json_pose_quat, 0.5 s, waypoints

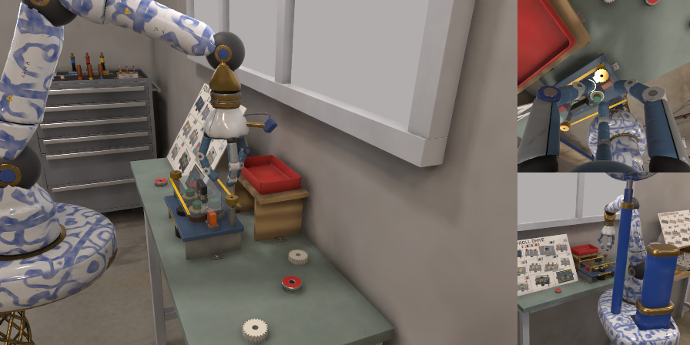R 491 42 179, 0 0 -100, -62 -78 0, 37, tips 0 -28 146, 22 13 146, -22 13 146. Base. Camera 567 -746 502, -1 93 -37, 100 2 2
{"arm": {"position": [0.491, 0.042, 0.179], "rotation": [0.002, -0.944, 0.331, 0.000], "gripper": 0.037, "thumb": [0.000, -0.028, 0.146], "index": [0.022, 0.013, 0.146], "middle": [-0.022, 0.013, 0.146]}, "base": [0.000, 0.000, 0.000]}

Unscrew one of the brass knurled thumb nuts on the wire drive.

{"arm": {"position": [0.500, 0.043, 0.155], "rotation": [0.004, -0.872, 0.489, -0.003], "gripper": 0.042, "thumb": [0.000, -0.030, 0.146], "index": [0.025, 0.015, 0.147], "middle": [-0.025, 0.015, 0.147]}}
